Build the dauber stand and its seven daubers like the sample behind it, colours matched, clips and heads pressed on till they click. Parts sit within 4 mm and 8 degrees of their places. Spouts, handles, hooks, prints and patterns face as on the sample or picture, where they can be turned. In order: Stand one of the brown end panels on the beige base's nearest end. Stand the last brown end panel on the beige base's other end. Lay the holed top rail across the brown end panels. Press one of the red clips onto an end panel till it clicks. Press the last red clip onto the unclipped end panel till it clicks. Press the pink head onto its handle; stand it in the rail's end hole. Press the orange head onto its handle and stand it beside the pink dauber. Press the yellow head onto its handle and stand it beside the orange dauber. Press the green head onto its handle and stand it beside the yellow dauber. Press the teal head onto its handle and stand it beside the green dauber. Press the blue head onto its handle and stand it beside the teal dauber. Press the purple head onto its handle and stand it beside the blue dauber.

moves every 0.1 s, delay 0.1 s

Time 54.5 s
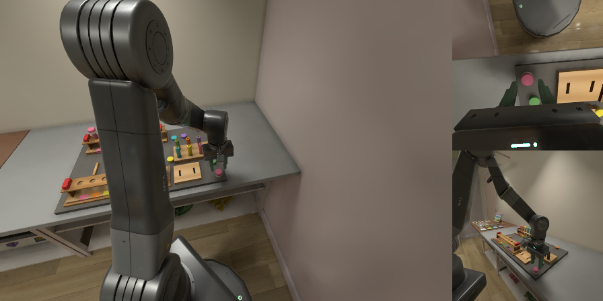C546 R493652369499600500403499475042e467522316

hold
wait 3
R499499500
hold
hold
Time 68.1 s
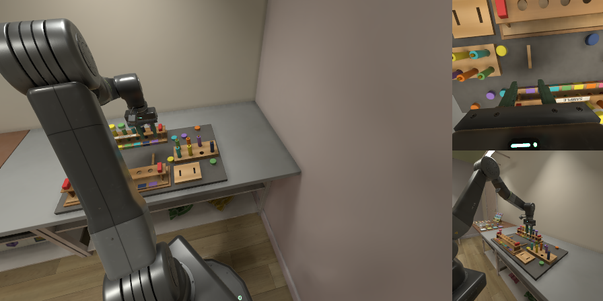C546 R421637403500600500403500476042e436531327

R537510534
R537511534
R537511534
R536511534
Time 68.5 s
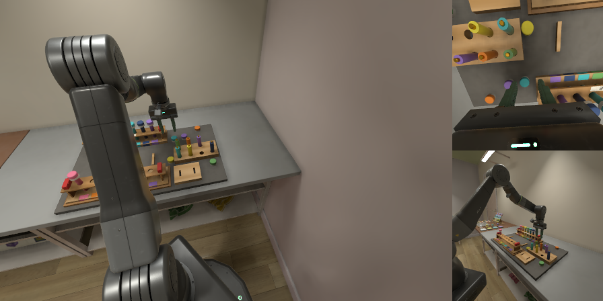C546 R438642419500600499403500476042e442539339

R536512534
R536513534
R534512532
R530511528
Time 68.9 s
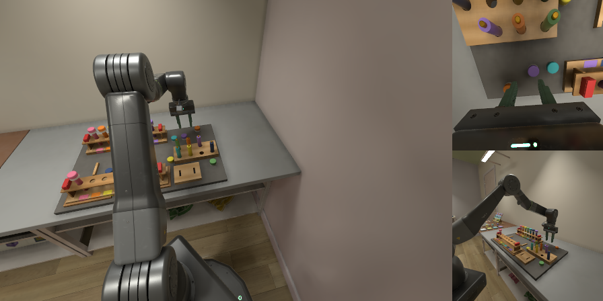C546 R454647434500600499403500476042e449552352

R521509519
R512507510
R505503504
hold
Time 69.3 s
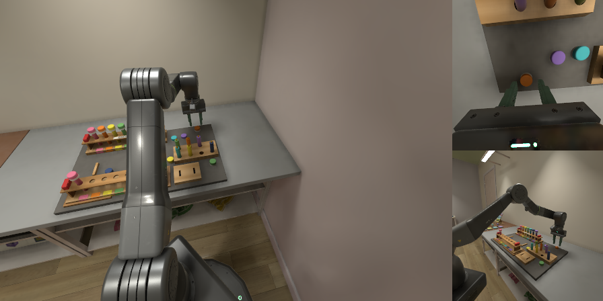C546 R462652442500600500403500476042e452559356

hold
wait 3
R499498498
hold
hold
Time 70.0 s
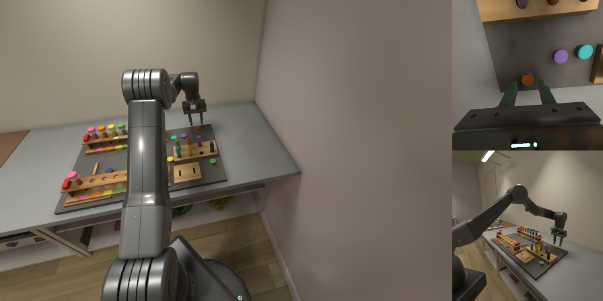C546 R461651442500600500403500476042e452558356

hold
R500507499
R501515499
R501519498
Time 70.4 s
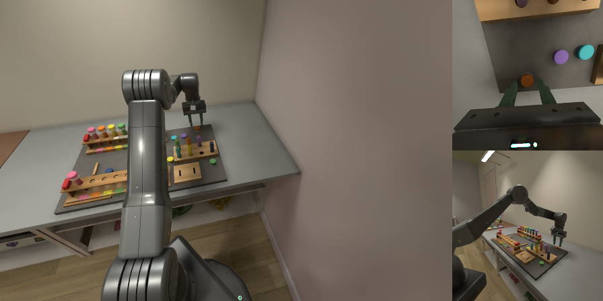C546 R461655442500600500403500476042e452560357

R500517498
R500509498
R500502499
hold
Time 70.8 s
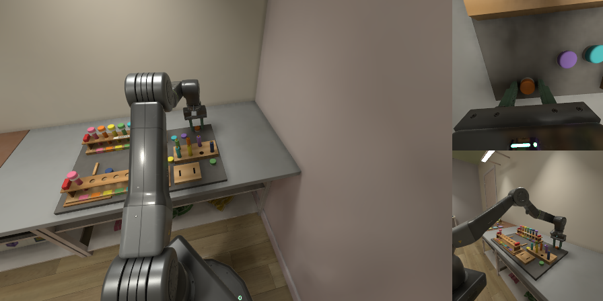C546 R461660442500600500403500476042e452562359

hold
R500499499500500500476
hold
hold
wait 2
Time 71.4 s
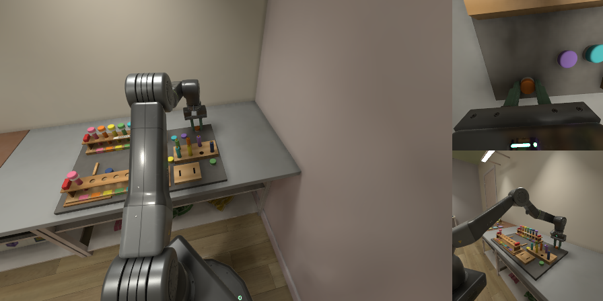C546 R461660442500600500403500476028e452562359

hold
R500498498
R500491498
R499481496500499500500
R498470487500497500500
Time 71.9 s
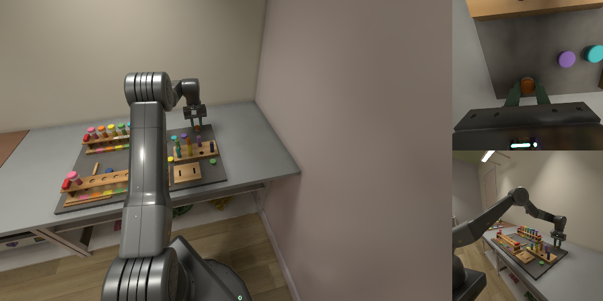C546 R461656442500600500403500476028e452560357

R497463476500496500500
R496464466500495500500
R495470458500493500500
R495477454500492500500
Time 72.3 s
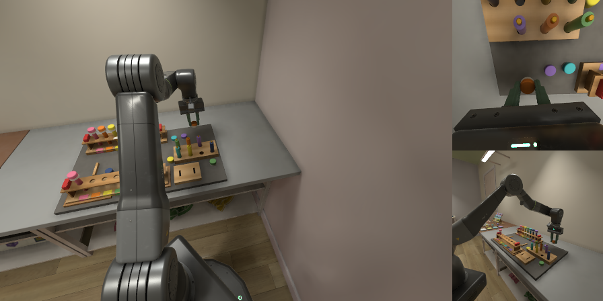C546 R460642428500600500405500468028e451543344

R495481452500492500500
R494486454499492500500
R495491458499493500500
R497497469499495500500
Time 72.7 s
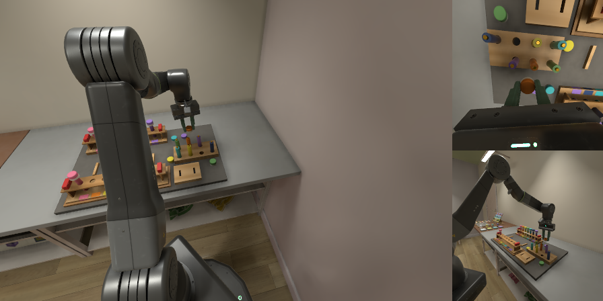C546 R458636409500600500410500457028e451530329

R498501482500497500500
R499502492
hold
hold
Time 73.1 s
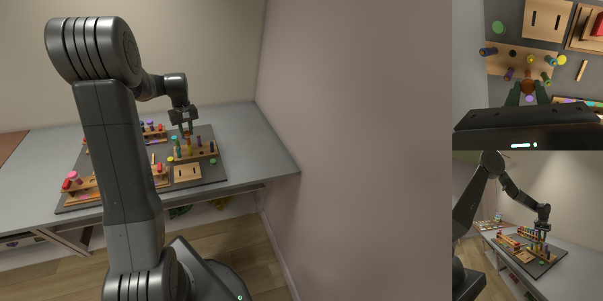C546 R457636404500600500411500454028e451528326

hold
R499501499
R499504499
R500505499
R500506499
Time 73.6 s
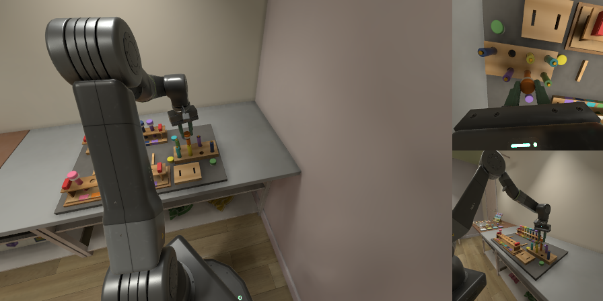C546 R457638404500600500411500454028e451528327

R500507499
R500508499
R500511498
R500514498
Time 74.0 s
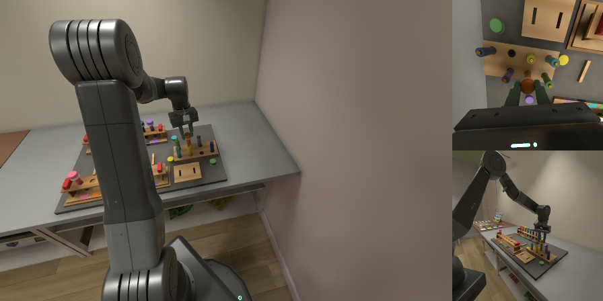C546 R457640405500600501411500454028e451529328

R500514498
R499512498
R499513498
hold
hold
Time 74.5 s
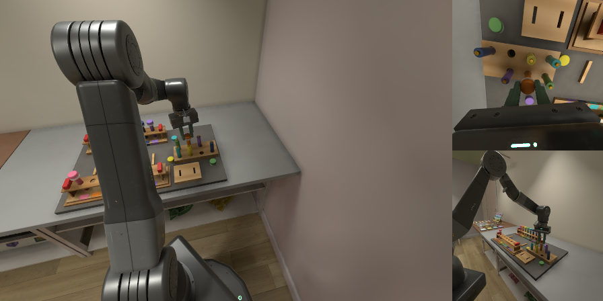C546 R457641405500600501411501454028e451529329

R500504498
R500492498
R499473498
R497454497
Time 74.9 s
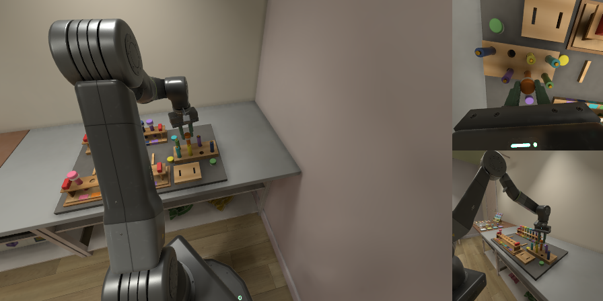C546 R457636404500600500411500454028e451527325

R489451491500497500500
R479456484500495500500
R469466478500493500500
R462475474500491500500
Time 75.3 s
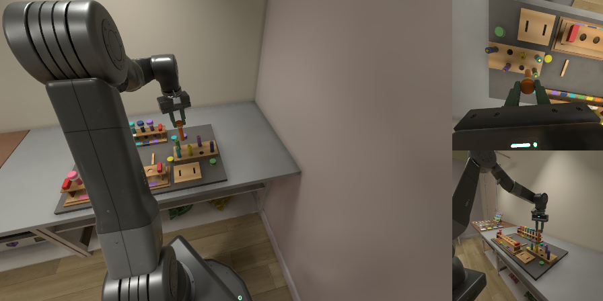C546 R448617398500600500414500448028e449521313

R458483472500490500500
R457488470499490500500
R456492470499490500500
R455494470500489501500
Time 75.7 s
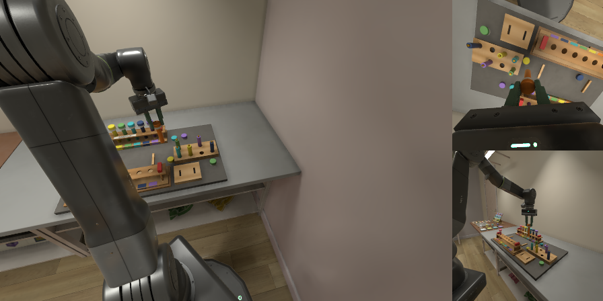C546 R429611386501600500423501436028e445516302

R455497470500489501500
R456499470500490501500
R456501470500490500500
R456502470500490500500
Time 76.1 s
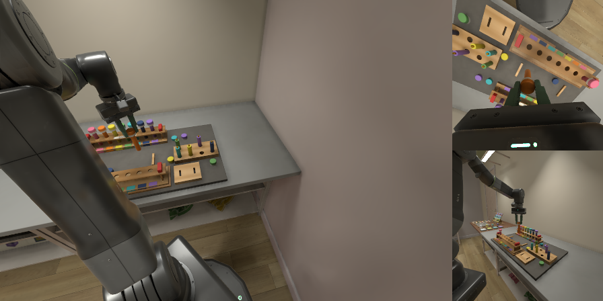C546 R410611373501600500435501424028e441515294

R456505470500489501500
R456507470499489501500
R456508470499490500500
R457510471500490500500
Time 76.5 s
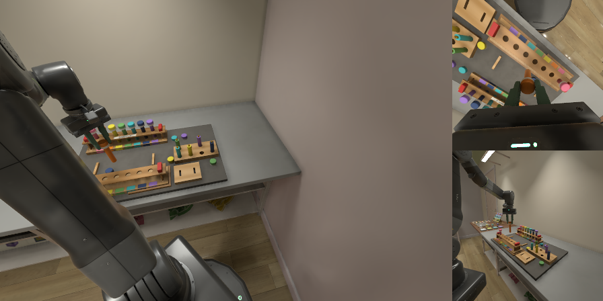C546 R390614360501600500448500415028e436515290

R461513474500491501500
R466515477500492501500
R478515484500495501500
R489512492500497501500
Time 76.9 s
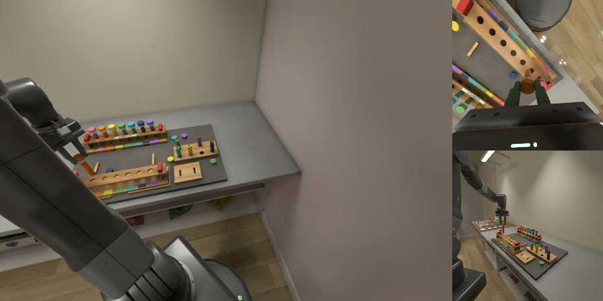C546 R376620350500600500458501409028e429516290

R497506497
R500502499
hold
hold
hold
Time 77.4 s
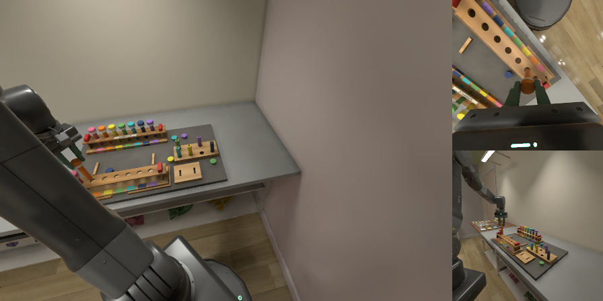C546 R374622349500600500459500409028e428517290

hold
R502499500
R502500501
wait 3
R501504499
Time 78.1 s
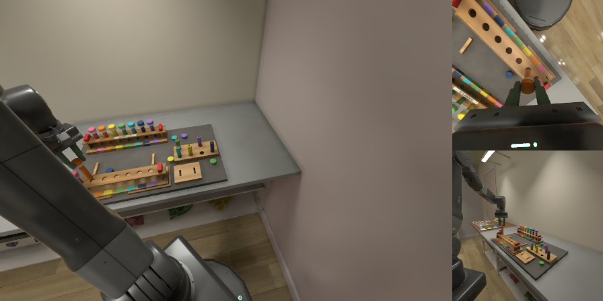C546 R375622350500600500459500409028e428517290

R500509499
R500510499
R500510499
R501512499
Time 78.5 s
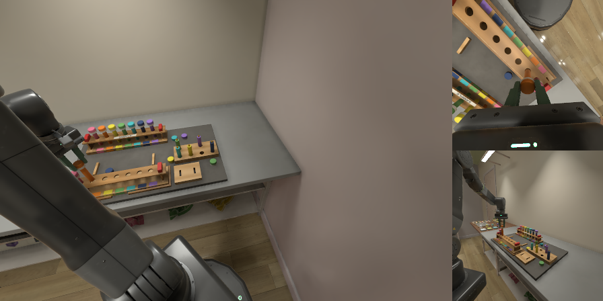C546 R375626350500600500459500409028e426518291

R501516499
R501517500
R501516500
R501512499
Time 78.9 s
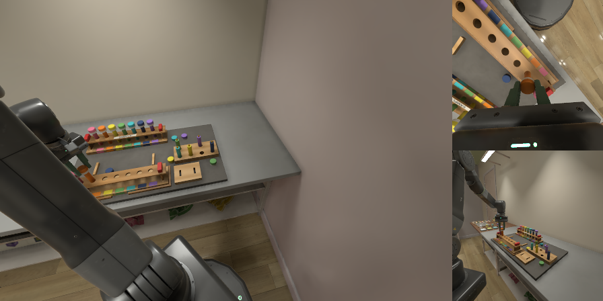C546 R375633350500600500459500409028e423519294

R501508499
R501504499
hold
hold
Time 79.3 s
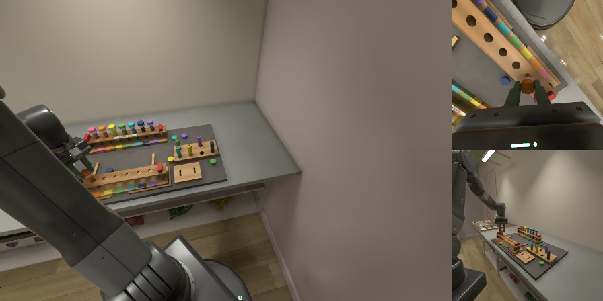C546 R375637349500600500459500409028e422520294

R500500500500500500514
hold
hold
hold
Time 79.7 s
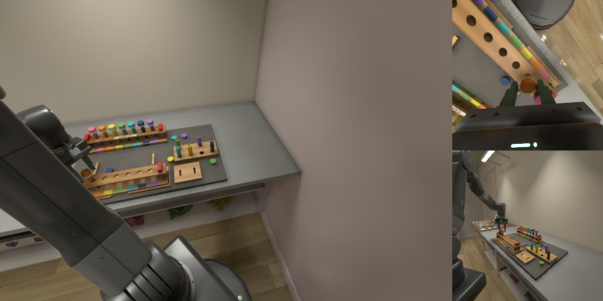C546 R375637350500600500459500409042e422520295

R501494499
R501486499
R502479500
R503475500
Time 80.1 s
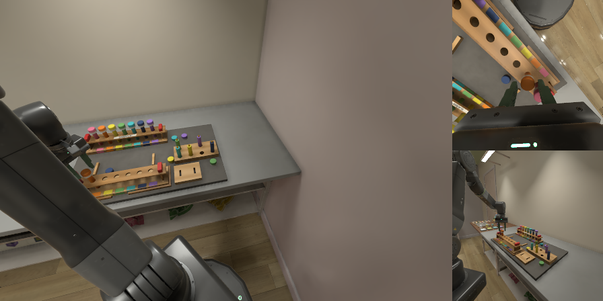C546 R375632350500600500459500409042e424519293

R510478504500498500500
R522488511500494500500
R533499518500491500500
R540507523500490500500
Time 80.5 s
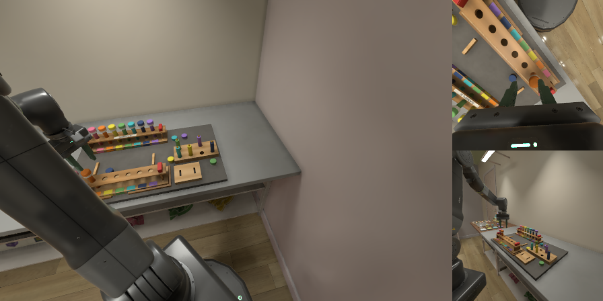C546 R381626353500600500465500406042e429517292

R543511524500489500500
R544514524500489499500
R543516524500489499500
R543517523500489500500
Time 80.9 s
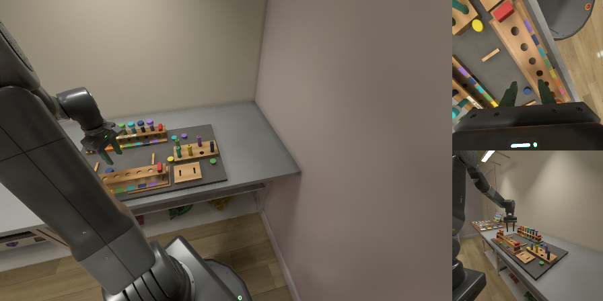C546 R402632366500600499483499401042e434518299

R543518523501489500500
R542518523501489499500
R541519523500489499500
R541520522500490500500
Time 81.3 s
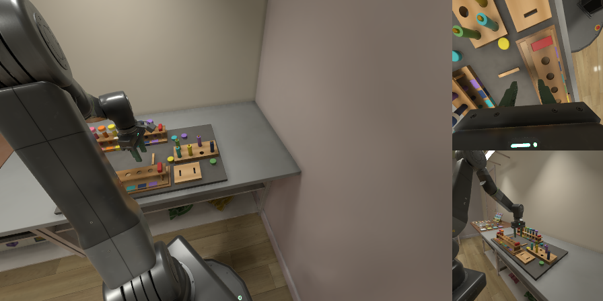C546 R421641376500600499500499400042e437521309

R539520521501490500500
R536520520501491500500
R528517515501493499500
R518512509501495499500
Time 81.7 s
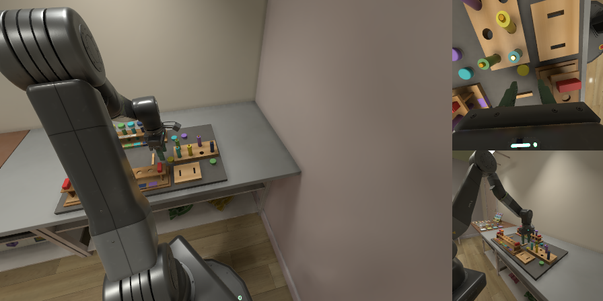C546 R435649384499600500512500401042e440524318

R509507503
hold
R500500499500500500500
hold
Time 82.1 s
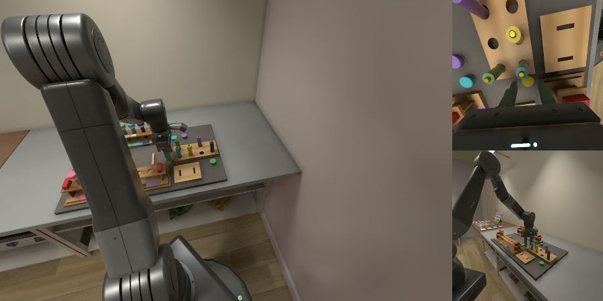C546 R438652386500600500516500401042e442526322

hold
hold
hold
R499498498
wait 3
R500503499
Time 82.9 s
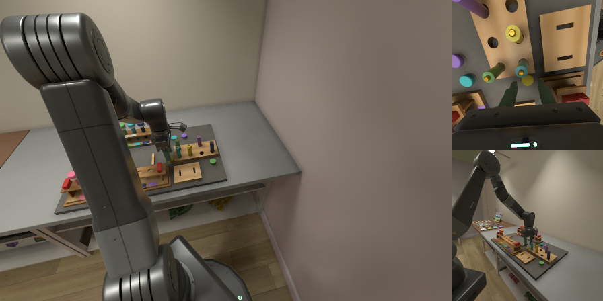C546 R438652386500600500516500401042e441526322

R500506499
R500510499
R500512498
R500511498
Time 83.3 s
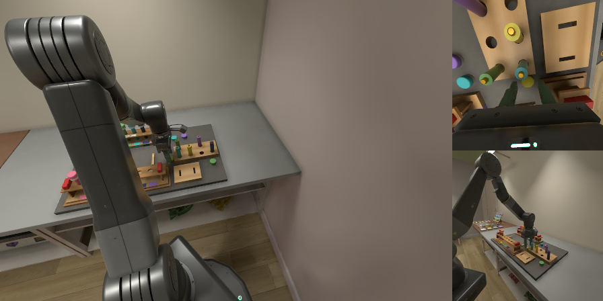C546 R438655386500600500516500401042e441528324

R500508499
R501504499
hold
hold
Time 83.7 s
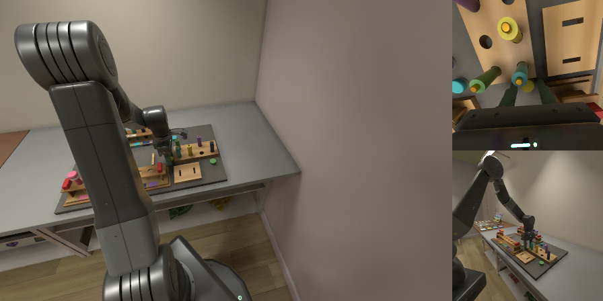C546 R438658386500600500516500401042e440529326

hold
R499499499500500500476
hold
hold
hold
